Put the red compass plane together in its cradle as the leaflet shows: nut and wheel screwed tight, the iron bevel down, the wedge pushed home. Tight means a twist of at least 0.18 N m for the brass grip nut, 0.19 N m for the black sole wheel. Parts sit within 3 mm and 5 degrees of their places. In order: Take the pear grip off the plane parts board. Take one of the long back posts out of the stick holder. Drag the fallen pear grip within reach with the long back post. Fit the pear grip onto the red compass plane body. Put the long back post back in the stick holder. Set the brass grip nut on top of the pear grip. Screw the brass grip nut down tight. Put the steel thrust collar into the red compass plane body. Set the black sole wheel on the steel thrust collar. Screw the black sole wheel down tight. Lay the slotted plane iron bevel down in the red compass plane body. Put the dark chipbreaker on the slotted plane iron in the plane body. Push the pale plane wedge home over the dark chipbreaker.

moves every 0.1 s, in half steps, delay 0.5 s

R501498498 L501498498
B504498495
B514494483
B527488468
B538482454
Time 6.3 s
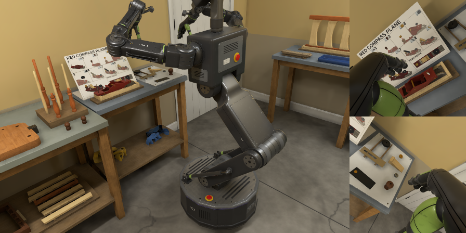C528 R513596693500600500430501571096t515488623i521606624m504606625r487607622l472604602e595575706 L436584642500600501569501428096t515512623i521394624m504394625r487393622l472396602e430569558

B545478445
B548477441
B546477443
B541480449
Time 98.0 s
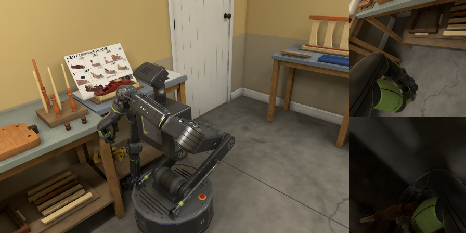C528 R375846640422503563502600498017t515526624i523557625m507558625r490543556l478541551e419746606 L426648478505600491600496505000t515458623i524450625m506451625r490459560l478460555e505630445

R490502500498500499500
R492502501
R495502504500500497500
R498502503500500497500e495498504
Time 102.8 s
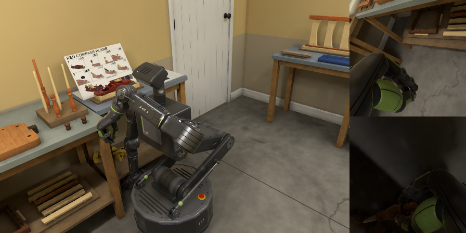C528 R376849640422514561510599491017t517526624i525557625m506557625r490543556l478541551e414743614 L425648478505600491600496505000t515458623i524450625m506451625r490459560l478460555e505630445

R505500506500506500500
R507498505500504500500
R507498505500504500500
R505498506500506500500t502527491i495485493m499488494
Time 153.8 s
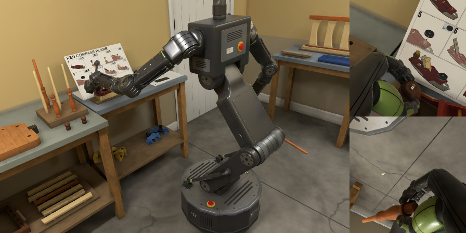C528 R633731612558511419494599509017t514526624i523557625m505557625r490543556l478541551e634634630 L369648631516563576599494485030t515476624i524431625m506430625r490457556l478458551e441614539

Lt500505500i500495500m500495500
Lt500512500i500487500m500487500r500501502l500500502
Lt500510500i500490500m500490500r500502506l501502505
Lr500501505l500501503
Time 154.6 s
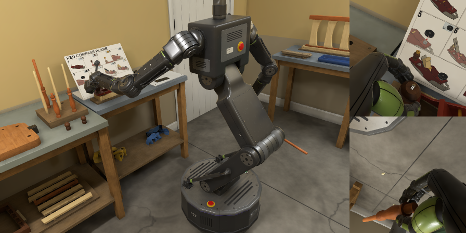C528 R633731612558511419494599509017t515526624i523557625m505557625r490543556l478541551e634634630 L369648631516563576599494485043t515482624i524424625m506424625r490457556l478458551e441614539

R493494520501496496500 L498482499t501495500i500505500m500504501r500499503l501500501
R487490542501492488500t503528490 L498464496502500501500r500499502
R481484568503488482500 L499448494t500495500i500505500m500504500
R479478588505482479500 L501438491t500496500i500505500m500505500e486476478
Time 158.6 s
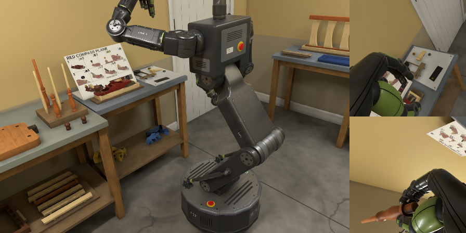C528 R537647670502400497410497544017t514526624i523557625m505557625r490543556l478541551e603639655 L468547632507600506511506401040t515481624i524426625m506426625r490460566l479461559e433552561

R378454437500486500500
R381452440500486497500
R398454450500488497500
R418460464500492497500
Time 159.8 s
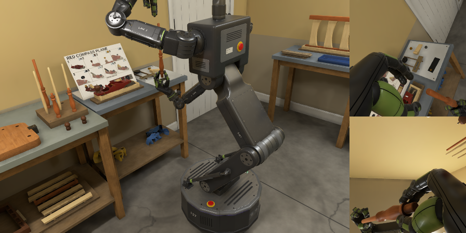C528 R471630629503400497402496520017t514526624i523557625m505557625r490543556l478541551e555640638 L471546627500600500507500400040t515481624i524426625m506426625r490460566l479461559e435545558

Ri497485494 L503498500
hold
hold
R504496501 L506496499
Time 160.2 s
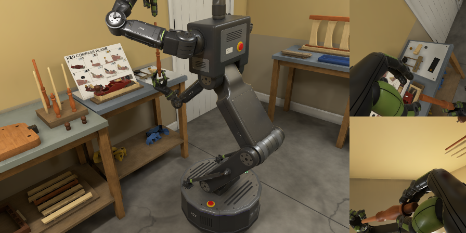C528 R469629628502400496402497519017t514526624i523557625m505557625r490543556l478541551e552639639 L471546627500600500507500400040t515481624i524426625m506426625r490460566l479461559e435545558

hold
hold
hold
L504506498t500499500
R503498500 L505516496502502501500t500494499i500502499m500502499r500500499
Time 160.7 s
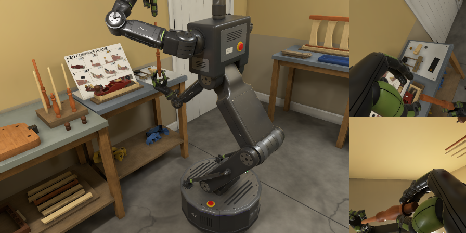C528 R469629628502400497402497519017t514526624i522558625m505557625r490543556l478541551e552639639 L471546627500600500507500400040t515481624i524426625m506426625r490460566l479461559e435545558

L505528493t500497500i500503500m500503500
L506536492t500494499m500503499
L503538495t501490498i499505500m500505499r500500497l500500498
L504536498t500499500i499500500m500501500r500499500l500501500
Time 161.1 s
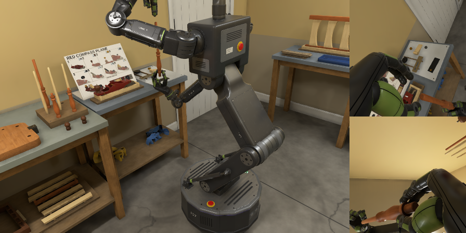C528 R469629628502400497402497519017t514526624i522558625m505557625r490543556l478541551e553639639 L471546627500600500507500400040t515481624i524426625m506426625r490460566l479461559e435545558

L503530500t500504501i500499500m500499501r500500501l500500501
L504522501i501498500
L504514501
Rt501528490 L503508500
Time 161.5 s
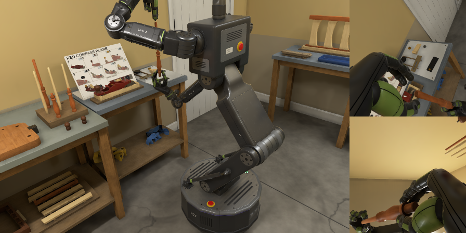C528 R469629628502400497402497519017t514526624i522558625m505557625r490543556l478541551e553639639 L472552626500600501506501400033t515477624i524428625m506428625r490460566l479461559e433549556

L503502500
hold
hold
L504502501502500504500t500494500i500504500m500505500
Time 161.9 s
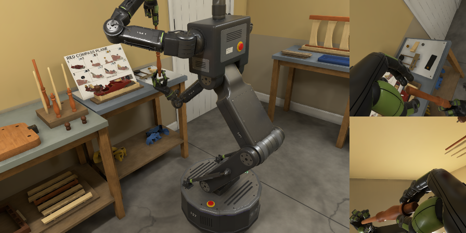C528 R469629628502400497402497519017t514526624i522558625m505557625r490543556l478541551e553639639 L472559626500600501506501400032t515476624i523429625m506429625r490460566l479461560e432553555

L504506501504500505500
L503504500m500505500
L503500500502500501500t500499500i500499500m500501500
Lt500495499i499502500m500502499r500500499l500500499
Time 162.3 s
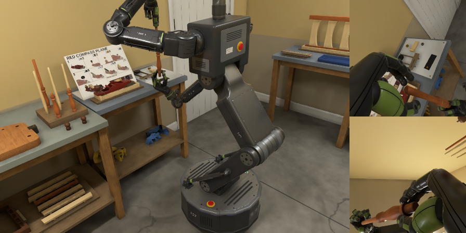C528 R469629628502400497402497519017t513526624i522558625m505558625r490543556l478541551e553639639 L472560626500600501506501400034t515477624i524429625m506429625r490460566l479461560e431554554

Lt499500500i500503500m500501500r500499500l501500500
Rt503527490 Lt500497499i500502500m500502499r500500499l500500499
Lt500497500i500504500m500504500r500500501l500500501
Li500504500m500504500
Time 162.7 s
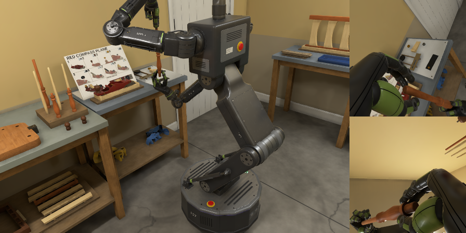C528 R469629628502400497402497519017t513526624i522558625m505558625r490543556l478541551e553639639 L472561626498600503506503400024t515472624i524432625m506433625r490460566l479461560e431555554

hold
Lt500498500i500504500m500504500
Lt500497500i500504500m500504500l500500499
Li500504500m500504500
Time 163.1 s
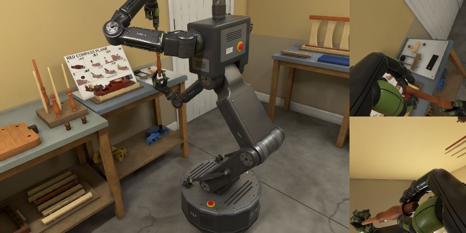C528 R469629628502400497402497519017t513526624i522558625m505558625r490543556l478541551e553639639 L472561626497600503506503400021t515470624i524434625m506435625r490460566l479461559e431555554

Lt500497500i500504500m500504500
Lt500502500i500499500m500504500
Li500499500m500504500
Lm500504500
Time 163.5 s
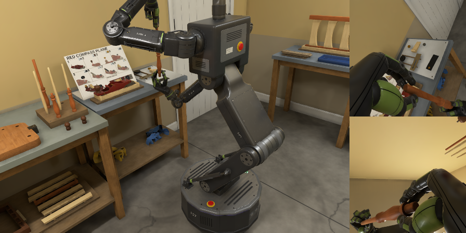C528 R469629628502400497402497519017t513526624i522558625m505558625r490543556l478541551e553639639 L472561626498600503506503400013t515467624i524438625m506439625r490460567l478461560e431555554

Rt504527491m501487493 Lt500499500i500501500m500502500
Lt500495499i499503499m500500499r500500499
Lt500496500i500505500m500502500
Lt500498500i500501500
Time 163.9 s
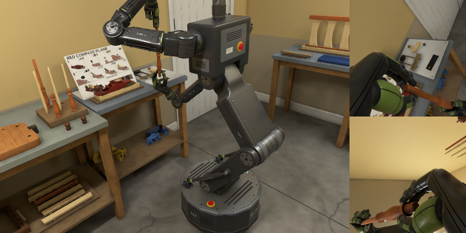C528 R469629628502400497402497519017t513526624i522558625m505558625r490543556l478541551e553639639 L472561626498600503506503400008t515466624i524441626m506444625r490460567l478461559e431555554

Lt500497499i500502499m500501500
Lt501492497i499504498m500502498r500500497l501500498
hold
Lt501493498i499505498m500502499r500500497l501499497
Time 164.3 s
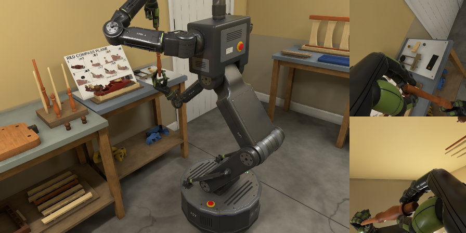C528 R469629628502400497402497519017t514526624i522558625m507558625r490543556l478541551e553639639 L472561626498600503506503400007t515466624i524441625m506447625r490460566l478461559e431555554

Li499506498r500500497
Lr500500497l501500498
Lr500500497l500500498
Lr500500497l500500498
Rt505528491m498487494
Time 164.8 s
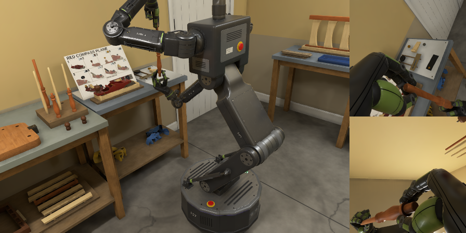C528 R469629628502400497402497519017t514526624i523558625m507558625r490543556l478541551e553639639 L472561626498600503506503400003t515464623i524441625m506450623r490460563l479460557e431555554

Lr500499497l500499498
hold
hold
Lr499499499l500499498
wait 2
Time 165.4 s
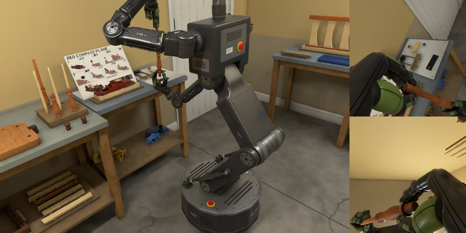C528 R469629628502400497402497519017t514526624i523558625m507558625r490543556l478541551e553639639 L472561626498600503506503400003t515464624i524441625m506451624r490460559l479460554e431555554

Rt502514497i499492498m500493497 Lr500498499
Rt499500500i500499500m500499500
Rt500498500i500502500m500502500
R503498500t500496500i500504500m500504500
Rt501492499i500515500m500513499r500499502l500499501
Rt501490499i500514499m500517499r501497503l500499504
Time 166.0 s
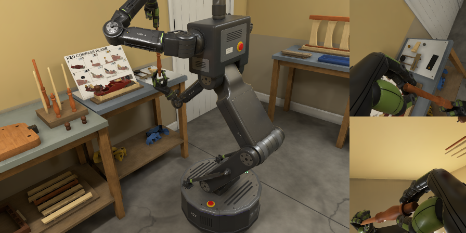C528 R469629628502400497402497519017t514526624i522558625m506558625r490543556l478541551e553639639 L472561626498600503506503400003t515464624i524441625m506451623r490459556l478458551e431555554

Rt501496500i501512499m500512500r500498506l500499503
Rt501501500r500499504l501499505
Ri501501500r500500503l501500503
Rt500503500r500500502l500500503
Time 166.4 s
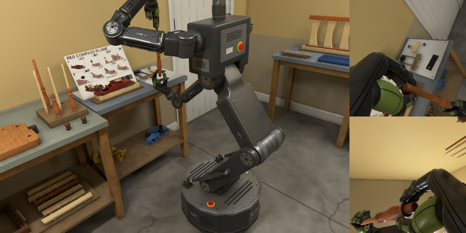C528 R469629628502400497402497519022t514523624i523560626m506560626r490543556l478541551e553639639 L472561626498600503506503400003t515464624i524441625m506451623r490457556l478458551e431555554

Rr500500502l500500502
Rr500500502
Rr500500502
Rr500500502l501500501
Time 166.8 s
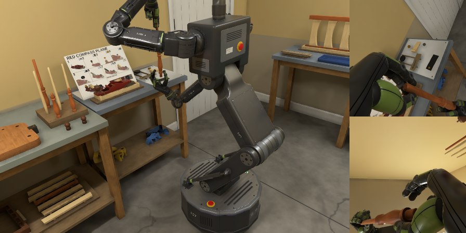C528 R469629628502400497402497519044t515516624i523575625m506575625r490540561l478540555e553639639 L472561626498600503506503400003t515464624i524441625m506451624r490457556l478458551e431555554

Rr500500502 Lt502494499i498507498m500500501
Rt500488501i500513501m500512500 L503494500
Rt500485501i500515501m500515500l500499501 L503488500
Rt500487500i500513500m500513500 L504478501t503493498i498508498
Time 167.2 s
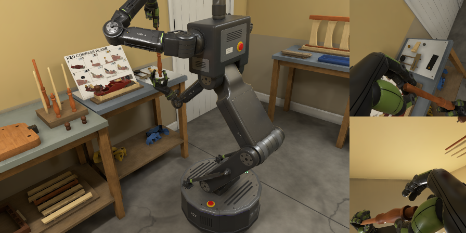C528 R469629628502400497402497519041t515519624i524574625m506575625r490540564l478540558e553639639 L472561626498600503506503400003t515464624i524441625m506451624r490457556l478458551e431555554

L506470499
L506464499
L504458501
L504452501
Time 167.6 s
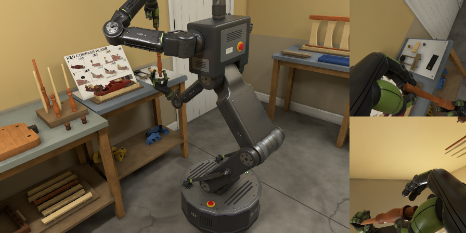C528 R469629628502400497402497519044t515517624i524576625m506577626r490540566l479540559e553639639 L472561626498600503506503400003t515464624i524441625m506451624r490457556l478458551e431555554

L503452500
R510500507 L500458497500496500500
R523502519498502503500 L493466493500492500500
R540508533497506505500 L488478489500486500500e503482482
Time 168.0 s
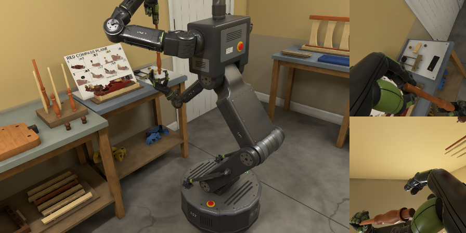C528 R469629628502400497402497519070t515505624i524589626m506589626r490540566l478539560e553639639 L472555626498600503506503400003t515464624i523441626m506451624r490457556l478458551e432551555

R554514548497508505500 L482492487500478500500e502480467
R570520564497510505500 L479502485502474501500e501484461
R586526576498512506500 L476506483500474500500
R597528581499514504500 L476506483500474500500e498494472
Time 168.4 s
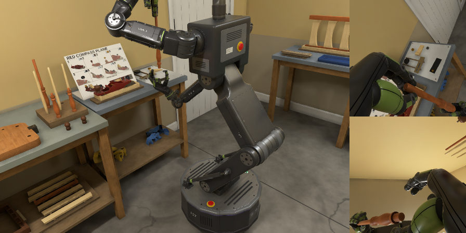C528 R470629628502400497402497519070t515505624i524589626m506589626r490540566l478539560e553639640 L471546626498600503507503400003t516464624i523441626m506451624r490457556l478458551e434546557

R602528580499514502500 L476506483500472500500e501488464
R604530574498514499500 L474506481500472500500e503488465
R606530571498512496500 L475506480500472500500
R610532566497512493500 L475506480500472500500e502496477
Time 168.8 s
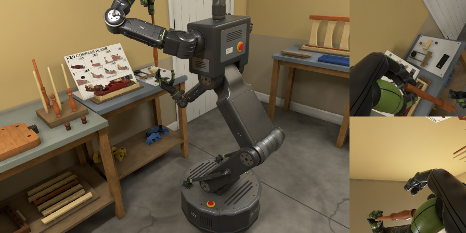C528 R481632639505400499403495525070t515505624i524589626m506589626r490540566l478539560e561641645 L467544623498600503522504402003t516464624i523441626m506451624r490457556l478458551e435542551

R613538556495512489500 L474508481500472500500e504490471
R604554540484514484500 L474508481500474500500e505490472
R590578525469518478500 L474506481500474500500e504492473
R572596520458522473500 L472506480500472500500e506490475
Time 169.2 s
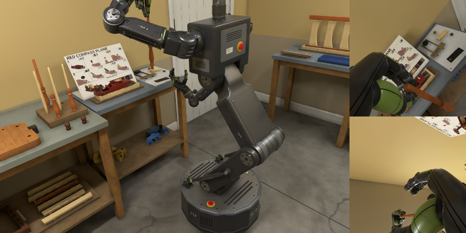C528 R502639656506400499406494535070t515505624i524589626m506590626r490540566l478539560e578641653 L461546619498600503541503409003t516464624i523441626m506451624r490457556l478458551e435540544

R557602526454524467500 L472506480500472500500t501493498i499508497e506490477
R552608530453526466500 L472506480500472500500e505492479
R553610528453526466500 L474506481500472500500e508488479
R558606522454524467500 L476506483500476500500e508488479
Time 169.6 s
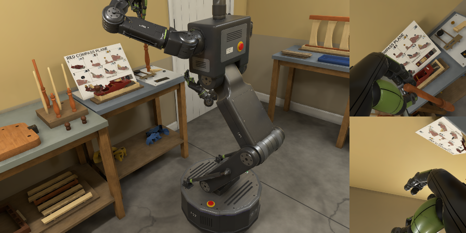C528 R525649669497400505410505544070t515505624i524589626m506590626r490540566l478539560e596639657 L455548615498600502559503420003t516464624i523441626m506451624r490457556l478458551e435539538

R564606514455524470500 L479506485500480500500e507492483
R567602506455522473500 L487504488500484500500e507492487
R570600498457522474500 L490502490500486500500e506492492
R576598490457522477500 L492500494500490500500e505494493
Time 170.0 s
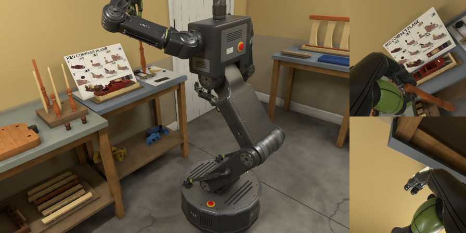C528 R539672676478410538424541551070t515505624i524589625m506590626r490540566l478539560e605642648 L448550611498600502575503434003t515464624i524441626m506451624r490457556l478458551e437537533

R577594481458522480500 L495500497
R581590472458522480500 L498498499500498500500
R583584466460522481500
R577574461463520483500
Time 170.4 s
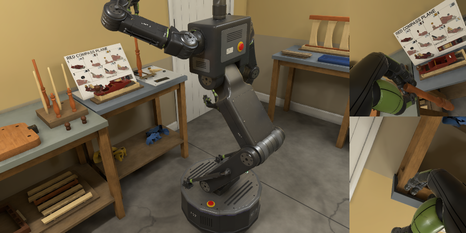C528 R552696680469435569446572543070t515505624i524589625m506590626r490540566l478539560e610643642 L444552608499600502585502447002t515464624i524441626m506451624r490457556l478458551e438535529

R564560465469518488500
R551546470475514490500
R537532475483510493500
R527522483488508496500
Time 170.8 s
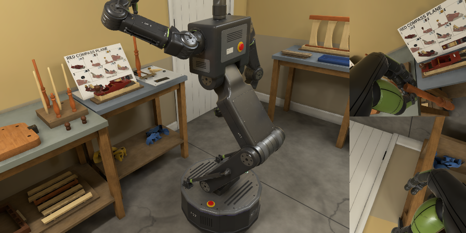C528 R569718677474465590465590525070t515505624i524589625m506590626r490540566l478539560e614643636 L442552607499600502587502451002t515464624i524441626m506451624r490457556l478458551e439534528

R518512488492506497500
R509506494494502498500
hold
R502500501500500500500 Lt503493498m500501499
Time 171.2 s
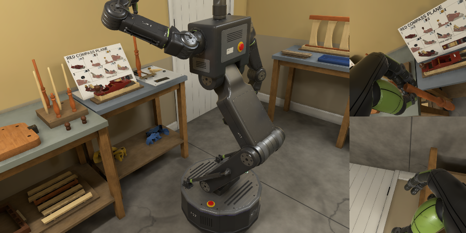C528 R584733670484489598477597507070t515505624i524589625m506590626r490540566l478539560e617643631 L442552607499600502587502451002t515464624i524441626m506451624r490457556l478458551e439534528

hold
hold
hold
hold
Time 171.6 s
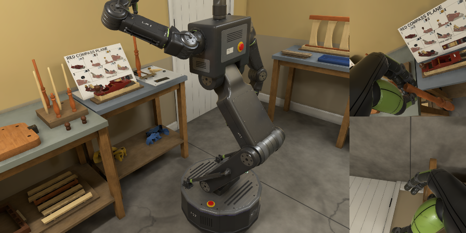C528 R588737667488496599479598501070t515505624i524589625m506590626r490540566l478539560e618643629 L442552607499600502587502451002t515464624i524441626m506451624r490457556l478458551e439534528

R497498500 L497500500
Lm500499500
hold
R500500500
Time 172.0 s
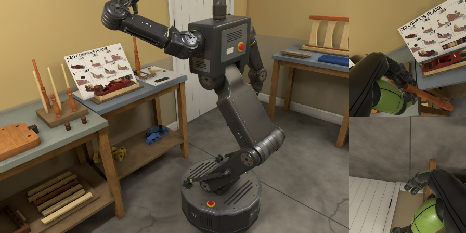C528 R589737667488496599479598501070t515505624i524589625m506590626r490540566l478539560e618643629 L442552607499600502587502451002t515464624i524441626m506451624r490457556l478458551e439534528

hold
hold
B506504500
B517510500
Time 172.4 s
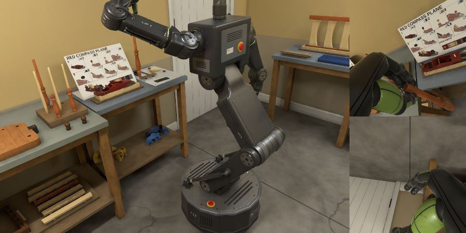C528 R588737667488496599479598501070t515505624i524589625m506590626r490540566l478539560e618643629 L442552607499600502587502451002t515464624i524441626m506451624r490457556l478458551e439534528

B529518499
B539524499
B547528499
B551531499
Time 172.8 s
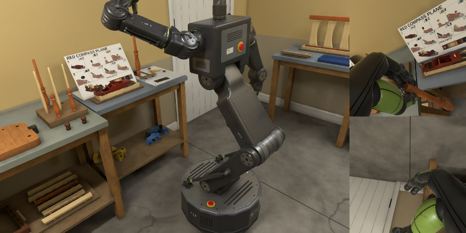C528 R588737667488496599479598501070t515505624i524589625m506590626r490540566l478539560e617643629 L442552607499600502587502451003t515464624i524441626m506451624r490457556l478458551e439534528

B551531499
B549530500
B544527500
B536522499
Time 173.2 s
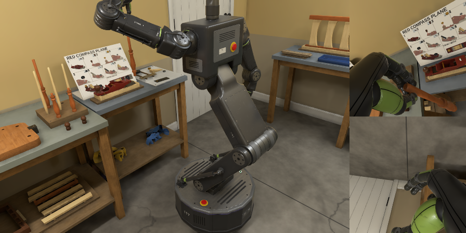C528 R576737670488496599479598501070t515505624i524589625m506590626r490540566l478539560e605643633 L430552611498600502587502451003t515464624i524441626m506451624r490457556l478458551e426534532

B526515499
B514508500
hold
Lm500499501
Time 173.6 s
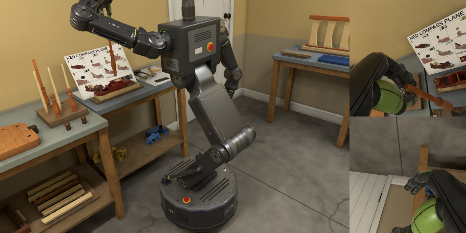C528 R548737678488496599480598501070t515505624i524589625m506590626r490540566l478539560e575643641 L401552618499600502587502451003t515464624i524441626m506451623r490457556l478458551e396534540

hold
hold
hold
hold
